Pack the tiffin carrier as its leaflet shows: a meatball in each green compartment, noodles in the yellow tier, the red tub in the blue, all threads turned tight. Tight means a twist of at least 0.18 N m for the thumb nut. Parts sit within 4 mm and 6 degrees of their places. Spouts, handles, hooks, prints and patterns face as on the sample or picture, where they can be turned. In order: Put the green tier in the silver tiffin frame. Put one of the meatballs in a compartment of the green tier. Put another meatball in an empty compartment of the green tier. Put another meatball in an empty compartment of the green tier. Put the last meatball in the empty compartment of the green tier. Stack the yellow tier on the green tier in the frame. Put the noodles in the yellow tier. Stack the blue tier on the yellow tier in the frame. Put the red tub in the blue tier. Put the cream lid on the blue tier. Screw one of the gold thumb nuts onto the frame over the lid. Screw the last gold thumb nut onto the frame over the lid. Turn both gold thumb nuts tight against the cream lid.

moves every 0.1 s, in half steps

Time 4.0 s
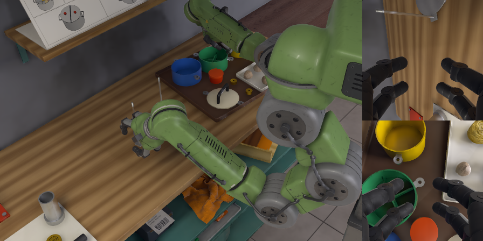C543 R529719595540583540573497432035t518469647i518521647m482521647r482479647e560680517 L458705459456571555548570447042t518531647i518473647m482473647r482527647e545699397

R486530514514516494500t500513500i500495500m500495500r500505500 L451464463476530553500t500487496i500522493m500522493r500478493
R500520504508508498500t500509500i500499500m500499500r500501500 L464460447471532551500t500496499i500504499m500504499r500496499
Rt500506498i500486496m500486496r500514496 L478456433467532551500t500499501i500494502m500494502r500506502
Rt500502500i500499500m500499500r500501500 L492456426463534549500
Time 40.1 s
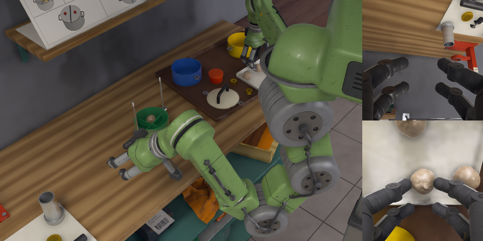C543 R558740594500600500425500433026t518480646i518522647m482520645r482480645e584696524 L457683419437567540446500416036t518526647i518474646m482474646r482526646e536707396

R492458492500496500500
R477438477500488500500
R459428463500480500500
R440434446500476500500
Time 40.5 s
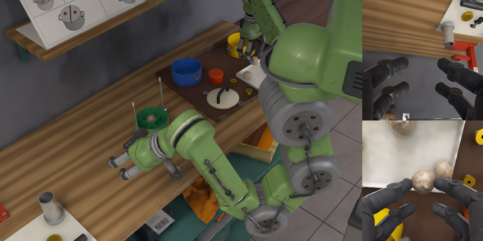C543 R551727589500600501433501426025t518481647i518522647m482518646r482482646e582692523 L458683419437567540446500416036t518526647i518474646m482474646r482526646e536707396

R426446436500474500500
R420458432498474500500
R420462432498474500500
R420466430498474500500
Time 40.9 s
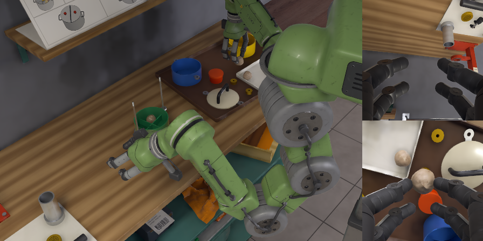C543 R536719576500600501446501416024t518481647i518521647m482518646r482482646e576685516 L457683419437567540446500416036t518526647i518474646m482474646r482526646e536707396

R420466430500474502500
R420466432500474502500
R420466432498474500500
R420466432498474500500
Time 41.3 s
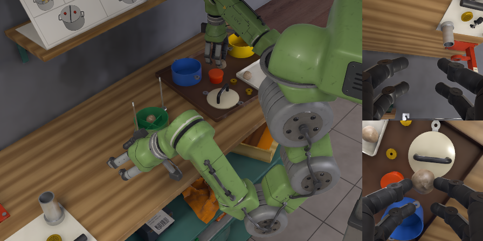C543 R517712560501600500465501406024t518481647i518521647m482518646r482482646e569678510 L457683419437567540446500416036t518526647i518474646m482474646r482526646e536707397

R420464432500474502500
R420466430500474502500
R420464432498474502500
R420466432498474500500
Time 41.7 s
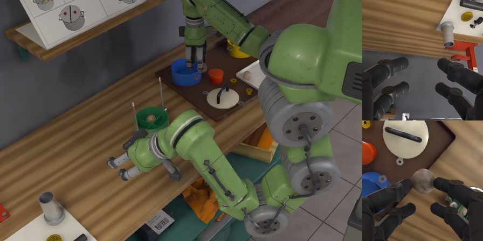C543 R499704545500600500484500401024t518481647i518521647m482518646r482482646e561671506 L457683419437567540446500416036t518526647i518474646m482474646r482526646e536707397

R422464432500476500500
R422466432500476502500
R422466432500474502500
R420466432500474502500
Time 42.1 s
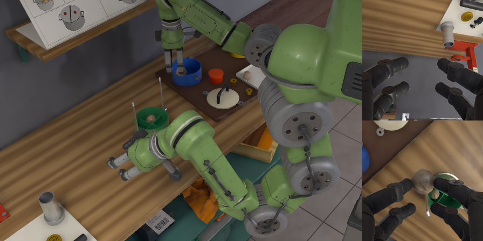C543 R482698531501600501503500400024t518481647i518521647m482518646r482482646e550663502 L457683419437567540446500416036t518526647i518474646m482474646r482526646e536707397

R420472432500474502500
R422492434500474502500
R430520438498476502500
R455558459500486502500
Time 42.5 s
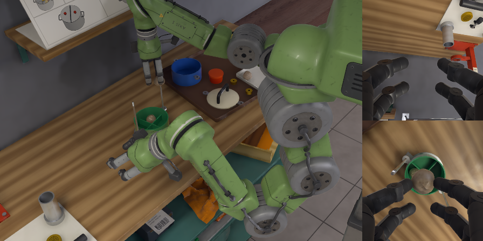C543 R466698517501600500521500402024t518481647i518521647m482518646r482482646e537660498 L457683419437567540446500416036t518526647i518474646m482474646r482526646e536707397

R480592483500494502500
R498608498
R504604502
R506582504t500502499i500495498
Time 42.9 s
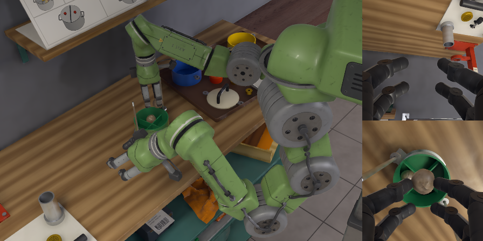C543 R464720516501600500522500402024t518481647i518521647m482518646r482482646e536673496 L457683419437567541446500416036t518526647i518474646m482474646r482526646e536707396

R506556502
R504528502
hold
hold
hold
